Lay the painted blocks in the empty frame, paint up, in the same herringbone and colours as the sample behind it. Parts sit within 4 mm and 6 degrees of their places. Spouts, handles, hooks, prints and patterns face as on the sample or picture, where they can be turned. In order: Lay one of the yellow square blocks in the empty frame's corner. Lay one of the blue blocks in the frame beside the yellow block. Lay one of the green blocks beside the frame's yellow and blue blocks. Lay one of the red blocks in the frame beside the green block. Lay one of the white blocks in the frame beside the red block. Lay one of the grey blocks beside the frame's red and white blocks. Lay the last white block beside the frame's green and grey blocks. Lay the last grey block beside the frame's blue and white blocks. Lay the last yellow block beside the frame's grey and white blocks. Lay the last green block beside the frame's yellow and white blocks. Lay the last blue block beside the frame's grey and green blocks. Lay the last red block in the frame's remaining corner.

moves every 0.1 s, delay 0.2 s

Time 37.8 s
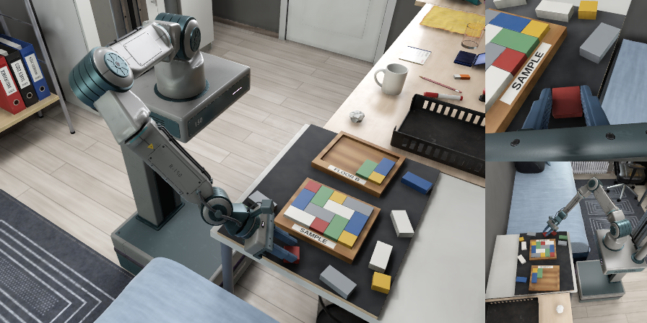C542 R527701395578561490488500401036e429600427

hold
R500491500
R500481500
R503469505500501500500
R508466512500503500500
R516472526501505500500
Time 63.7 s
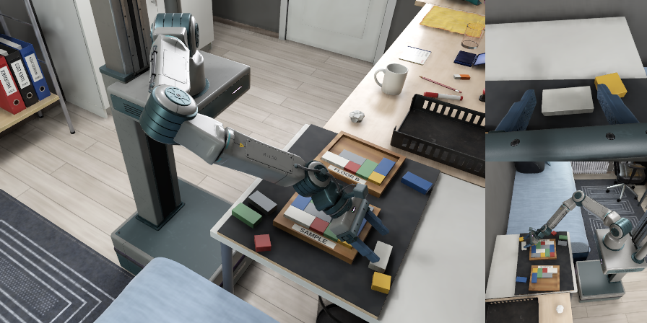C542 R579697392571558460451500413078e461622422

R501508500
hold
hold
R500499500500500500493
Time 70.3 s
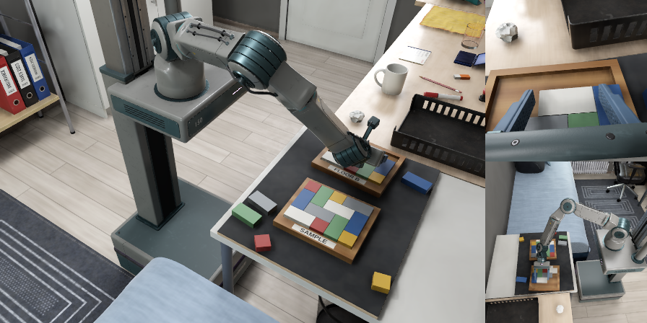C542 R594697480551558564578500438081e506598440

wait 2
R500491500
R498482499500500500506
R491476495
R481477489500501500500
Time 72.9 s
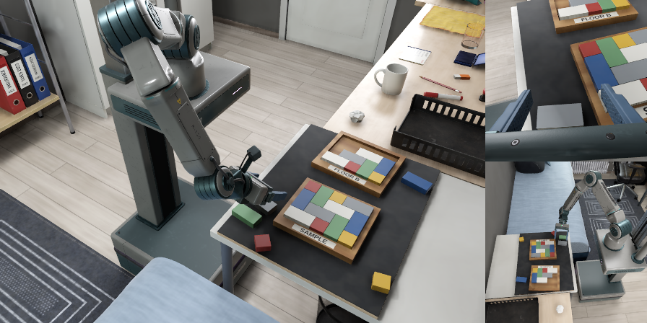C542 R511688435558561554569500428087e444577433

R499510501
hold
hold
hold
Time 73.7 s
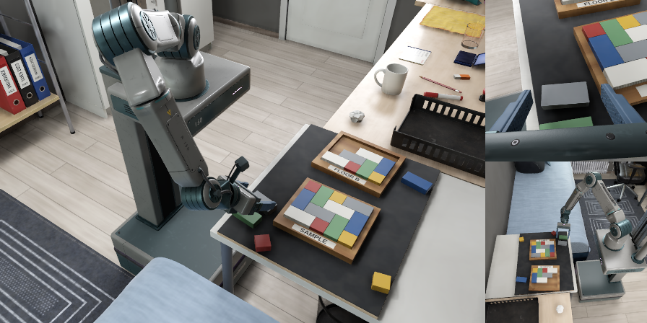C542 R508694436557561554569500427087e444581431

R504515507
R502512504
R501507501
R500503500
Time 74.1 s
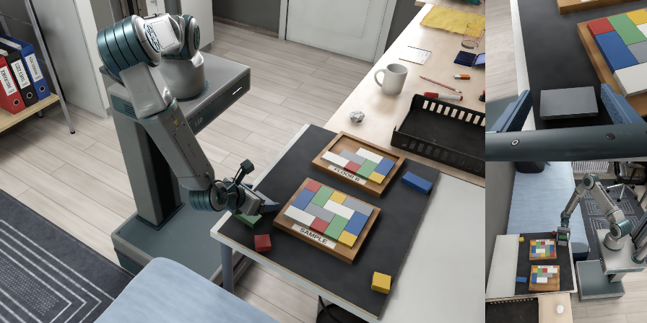C542 R511700440557561554569500427087e445586428

hold
R500500500500500500485
hold
hold
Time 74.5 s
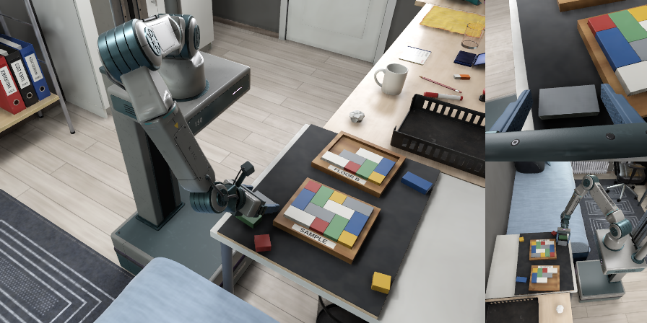C542 R511701439557561554569500427075e445586428

R500500500499500500496
hold
hold
R500492500
R501482500
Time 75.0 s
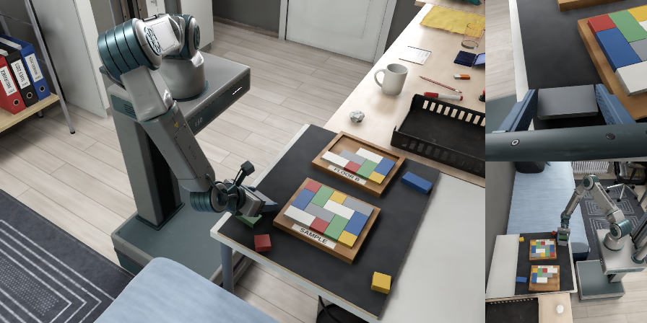C542 R511701440557562554569500427074e445586428

R504471502
R509466505e501474512
R523469511501499500500e509477511
R535476518501498500500e518485507
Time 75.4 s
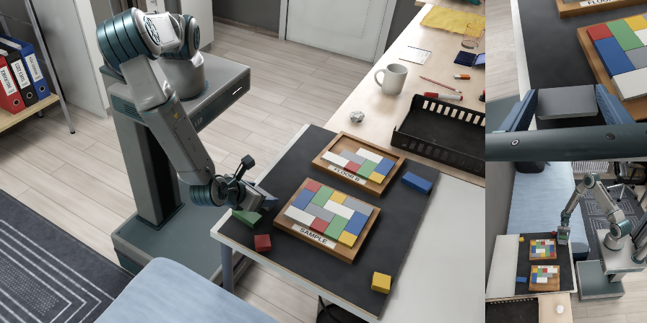C542 R512693440557562554569500427074e445577432

R545486522
R547493524500498500500
R547498524
R548500524500498500500
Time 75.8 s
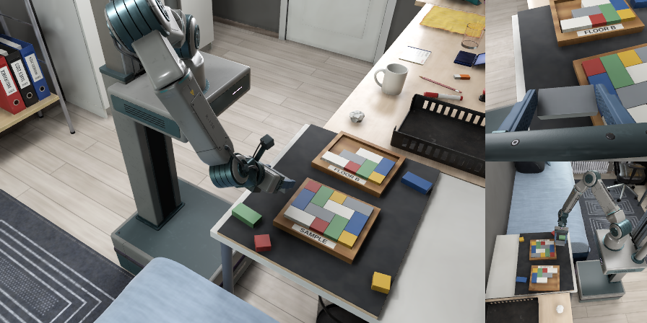C542 R526685446556562555570500429074e455573434

R548501523500498500500
R548500524500498499500
R547500524500498499500
R547500524500498500500
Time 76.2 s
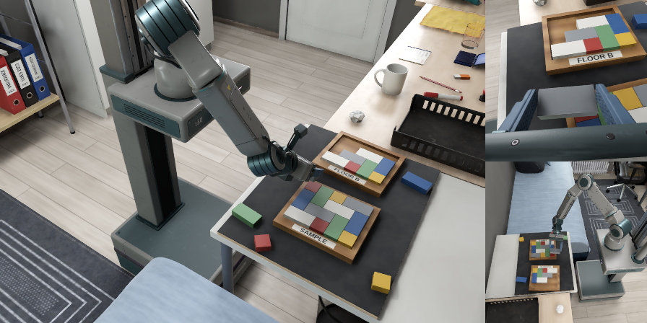C542 R546685455554562557572501431074e469576434

R547500524500498500500
R547500524500498500500
R547500523500498500500
R548500523500498500500e535512511
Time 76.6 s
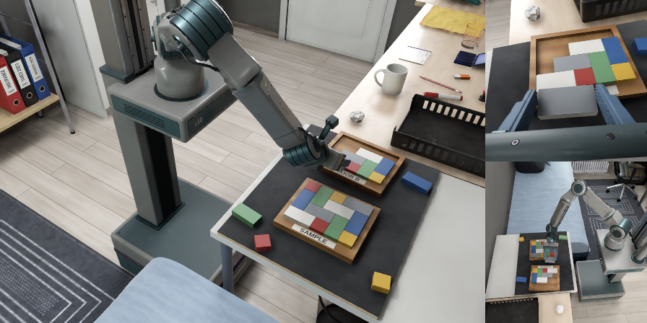C542 R566685464552562559575500433074e484580436

R548500524500498499500e535513513
R547500523500498499500e536512516
R546501524e536512518
R545503523500499500500e535514519
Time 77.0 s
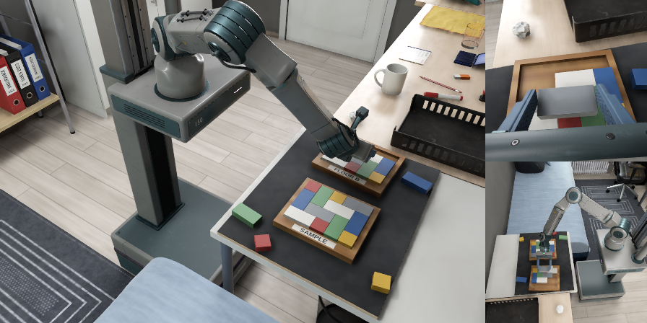C542 R586685473550561561577500436074e500585442

R539507520500499500500
R532509515
R519512509e520511514
R508513504
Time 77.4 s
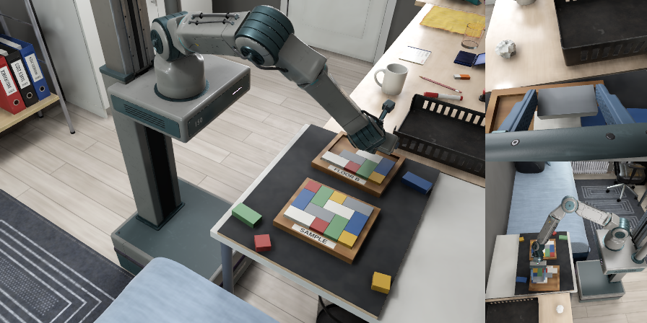C542 R604687481549562562578501438074e513591449

R502509501
R500504499
hold
hold
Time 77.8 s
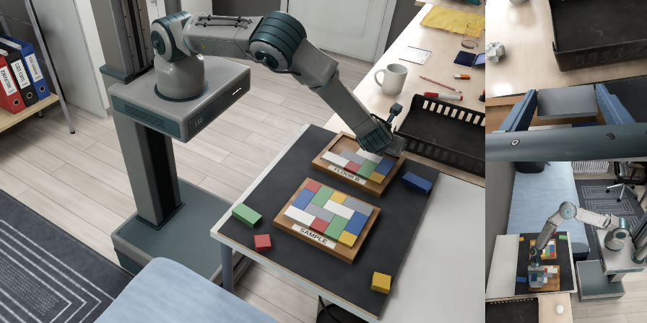C542 R607691483549561562578500437074e517593451

hold
R500502500
R500504499
R500506499
R500506499
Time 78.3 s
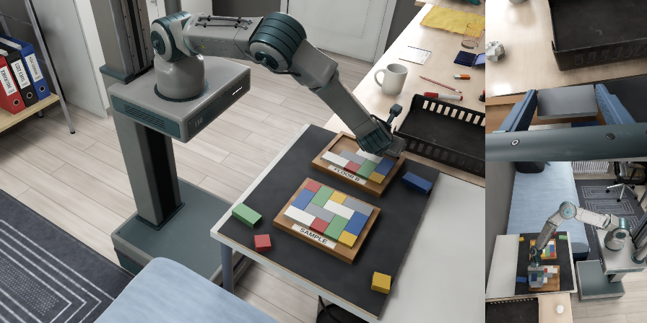C542 R607692483549561562578500437074e517594450

R500506499
R500506499
R501505499
R501504499
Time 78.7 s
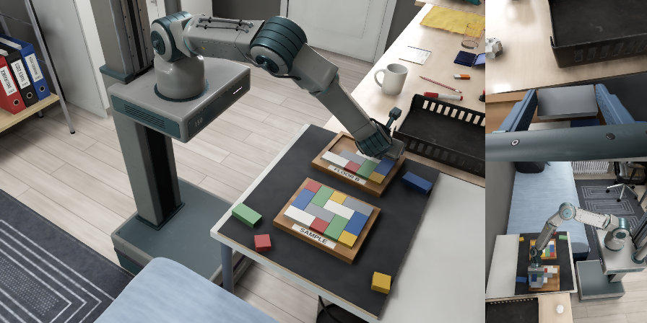C542 R607695482549561562578500437074e517596450

R501505499
R500506499
R500506500
R499505499
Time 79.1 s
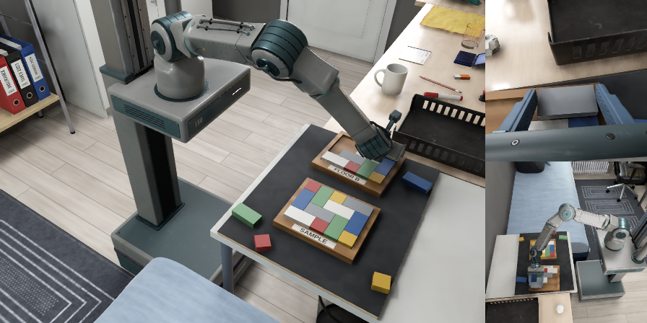C542 R608697482549561562578500437074e518598450

R499504498
R499503498
R499501499
R499500499499500500500
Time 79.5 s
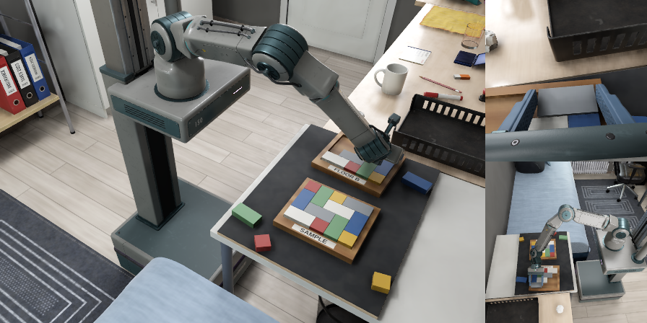C542 R607699481549561562578500437074e518600450

hold
hold
R500495500
R500489500
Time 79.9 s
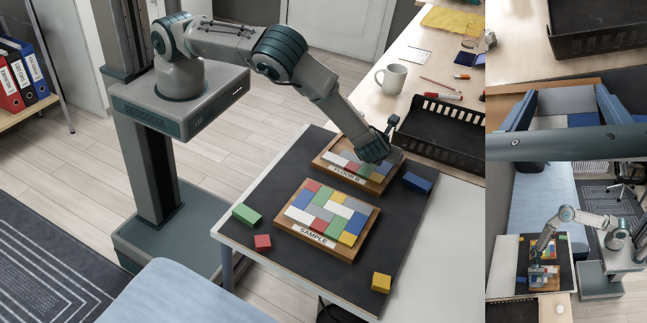C542 R607699481549562561578500437074e518599450

R499485500
R499485500
R499487500
R500489499
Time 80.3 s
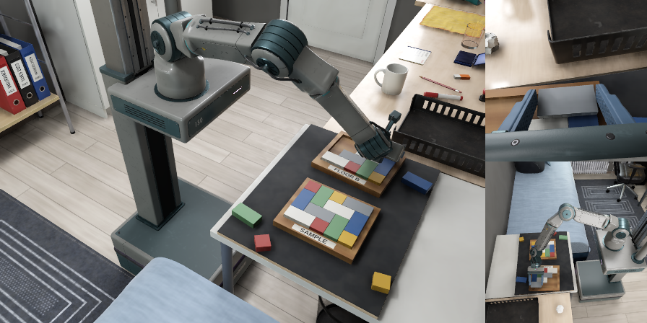C542 R607695481549562561578500437074e517595450

R500494500
hold
R500499500
hold
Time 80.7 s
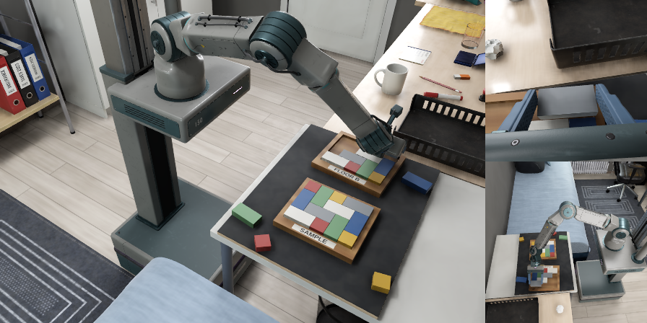C542 R607691481549562561578500437074e517593451

R500500500
R501502502495499504500
R501503503489499508500
R502503505486500511500
R501504504485500511500
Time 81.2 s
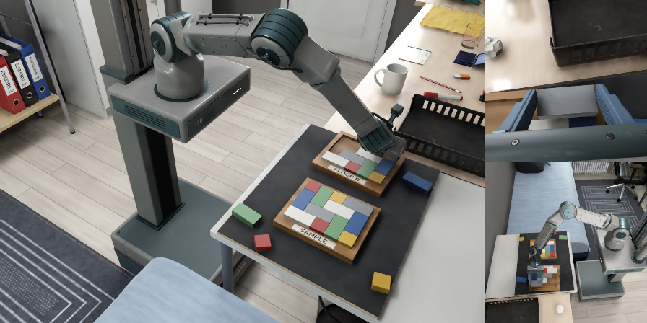C542 R607692482545568557578500438074e520589456

R501504503485500511500e523479549
R502503503486500510500e522483551
R501501503491500506500
hold
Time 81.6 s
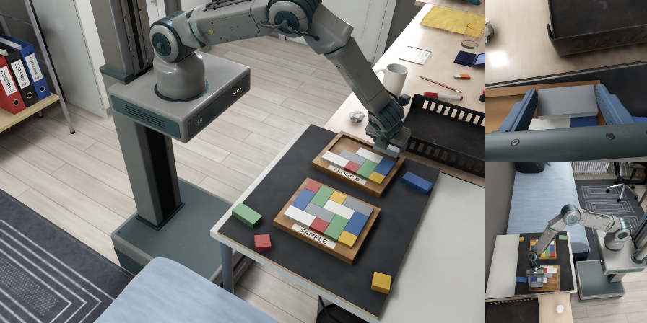C542 R608693483533584542578500438074e529581474

R499500498
hold
hold
R500502501
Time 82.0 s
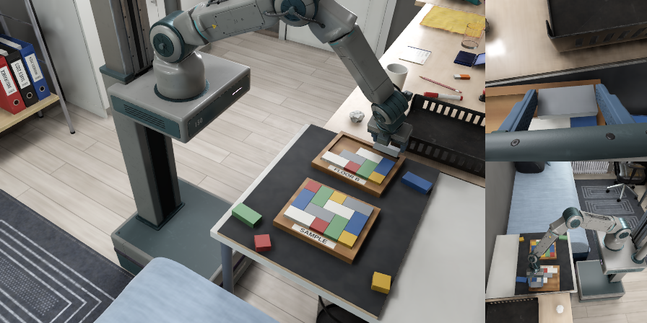C542 R608693483531586539578500438074e530580477

R499504501
R499506502500501501500
R499506501
R499506501
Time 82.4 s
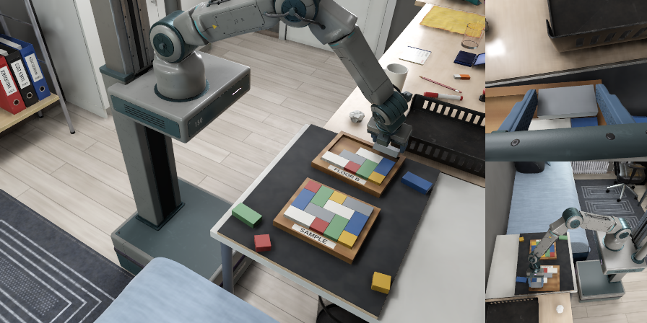C542 R608695483531586539578500438074e531581477

R499506499
R501505499
R503504497
R504503497
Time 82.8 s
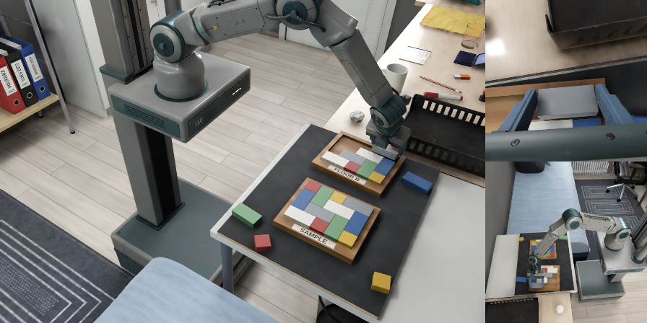C542 R608697483531587539578501437074e531583477

R503503497
R501504499
R500506498
R499505497
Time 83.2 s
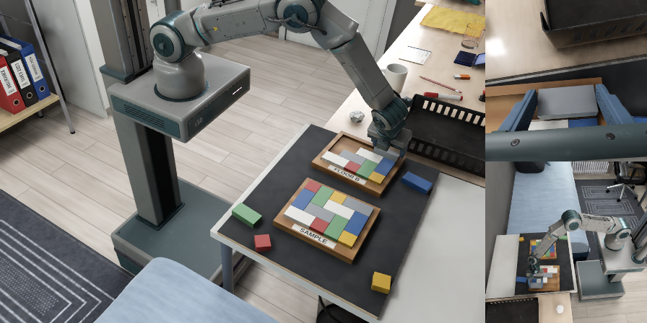C542 R609698482531587539578501437074e532584476

R498505495
R501500500500500500500
R501500500
hold
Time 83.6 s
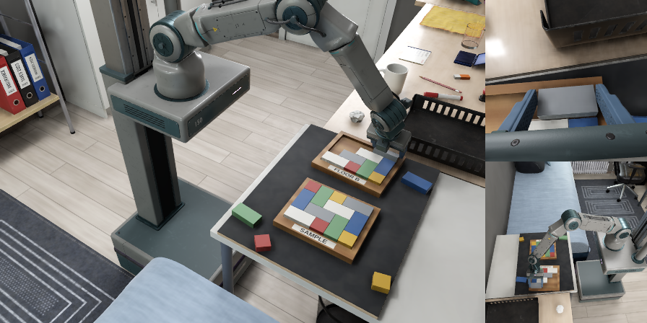C542 R608699482532586540578500438074e532584475

hold
hold
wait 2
R500495499
R500489499
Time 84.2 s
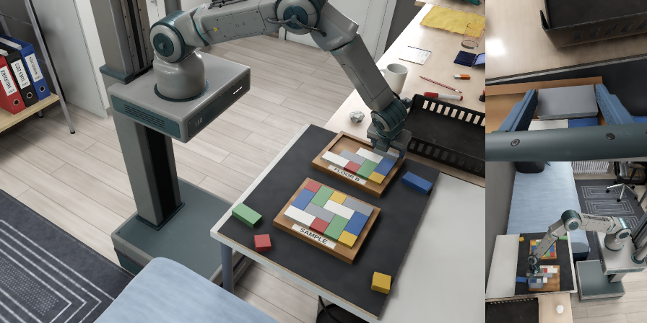C542 R608699482531586540578501437074e532584476

R500485500
R501486500
R501491500
R500497500
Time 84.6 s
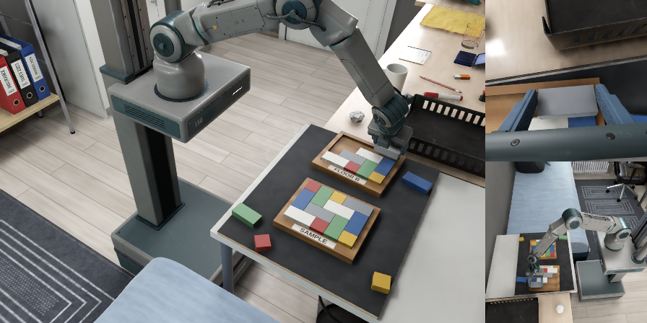C542 R608694482532586539578500437074e531581477

hold
hold
R499498499506500496500
R498496499511500492500
R497496497514500489500
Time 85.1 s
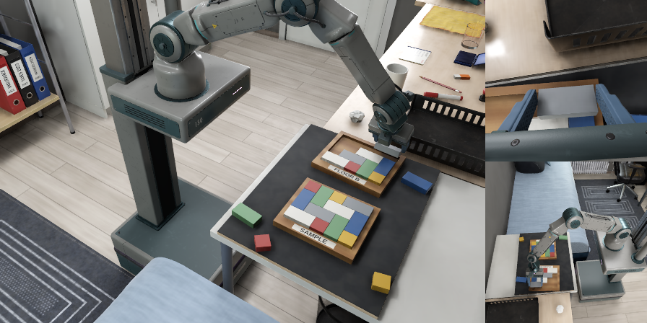C542 R609693482532586540578500437074e530581475

R498496498515500489500
R498495498515500489500
R498495498514500489500
R498496499509500493500
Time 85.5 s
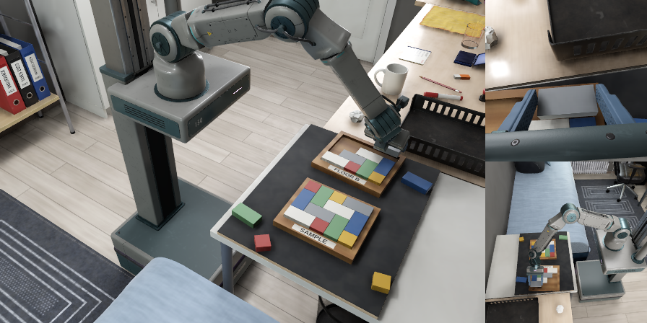C542 R608692482544571555578500437074e522587459

R500499500504500497500
hold
R500500500
hold
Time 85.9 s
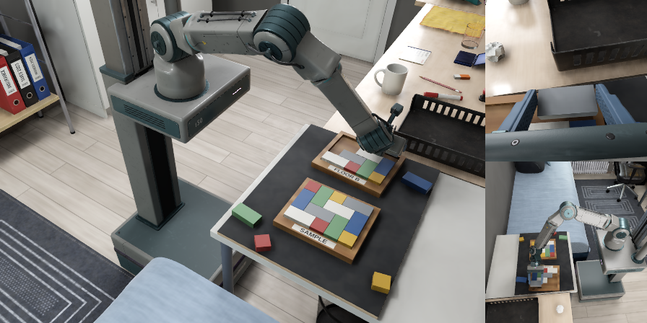C542 R607690482550561562578500437074e519591454

R499502500
R500505501
R500506501
R500506501
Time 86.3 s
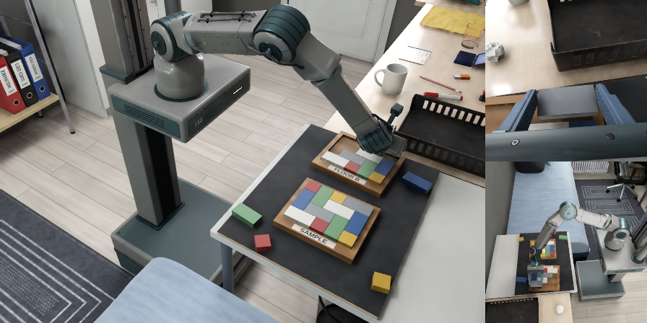C542 R607691482550561562578500438074e519591454

R500506501
R500506501
R500506501
R500505500
